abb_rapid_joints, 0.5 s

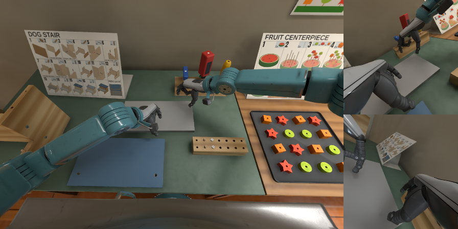R joints 87 32 -110 87 72 -17 26, 549 -51 880, 1 25 -97, 72 67 18, 43, tips 15 8 125, 15 89 126, 6 43 75. L joints 33 32 -53 126 20 -78 65, 411 61 886, -5 -30 -95, -99 10 2, 46, tips 15 -4 125, 15 -86 126, 6 -44 74. Torso joints 325. Base. Camera 133 1 1369, 56 1 -83, 2 -100 0
T_ROB_R: MoveAbsJ [86.7,32.0,-109.6,86.7,72.3,-17.1,25.8], vmax, fine, tool0;
T_ROB_R: g_MoveTo 42.5;
T_ROB_R: Set_thumb [15.4,8.4,124.6];
T_ROB_R: Set_index [15.1,88.7,125.5];
T_ROB_R: Set_middle [5.8,43.2,74.8];
T_ROB_L: MoveAbsJ [32.9,32.5,-53.3,125.8,19.8,-78.4,65.3], vmax, fine, tool0;
T_ROB_L: g_MoveTo 45.7;
T_ROB_L: Set_thumb [15.3,-4.0,124.8];
T_ROB_L: Set_index [15.4,-85.8,125.6];
T_ROB_L: Set_middle [6.3,-43.7,74.2];
Set_torso [325.4];
Set_base [0.0,0.0,0.0];

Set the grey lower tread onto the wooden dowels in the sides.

T_ROB_R: MoveAbsJ [72.5,42.5,-94.2,98.7,46.5,-26.6,57.3], vmax, fine, tool0;
T_ROB_R: g_MoveTo 38.9;
T_ROB_R: Set_thumb [15.0,9.2,123.6];
T_ROB_R: Set_index [15.2,86.9,125.6];
T_ROB_R: Set_middle [5.9,43.2,74.9];
T_ROB_L: MoveAbsJ [24.5,51.8,-41.8,121.6,35.2,-52.8,60.6], vmax, fine, tool0;
T_ROB_L: g_MoveTo 40.5;
T_ROB_L: Set_thumb [15.4,-8.5,124.5];
T_ROB_L: Set_index [15.4,-84.1,125.7];
T_ROB_L: Set_middle [6.3,-43.7,75.1];
Set_base [-0.1,0.0,0.0];
